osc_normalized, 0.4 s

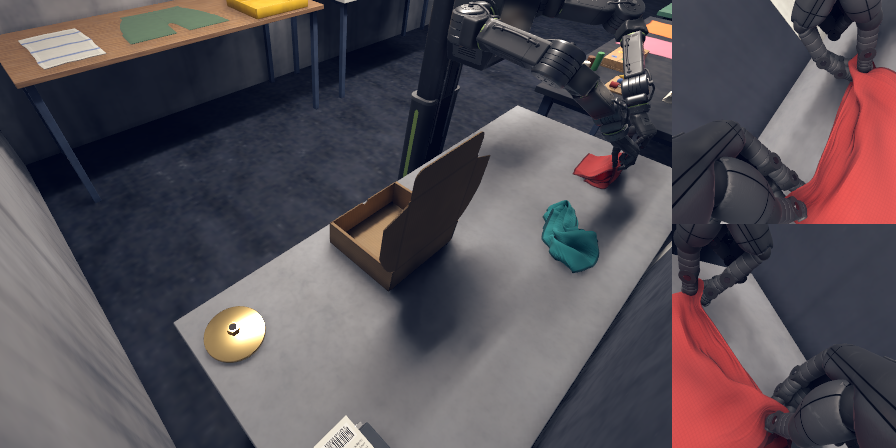R 596 12 82, 7 0 -100, 90 43 6, 0, tips 14 38 104, 20 50 105, 5 48 105, -9 36 47, -18 35 42. L 593 149 80, 6 0 -100, -91 42 -6, 0, tips 13 -29 106, 21 -42 105, 2 -41 105, -8 -36 47, -18 -35 43. Base. Camera 694 -1319 796, -51 48 -71, 68 74 1

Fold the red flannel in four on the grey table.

[0.258, -0.004, -0.205, 0.004, -0.107, -0.002, 1.00, 0.000, 0.000, 0.000, 0.000, 0.000, 0.000, 0.000, 0.000, 0.000, 0.000, 0.000, 0.000, 0.000, 0.000, 0.000, 0.261, 0.000, -0.204, 0.010, -0.117, -0.001, 1.00, 0.000, 0.000, 0.000, 0.000, 0.000, 0.000, 0.000, 0.000, 0.000, 0.000, 0.000, 0.000, 0.000, 0.000, 0.000, 0.000, 0.000, 0.000]
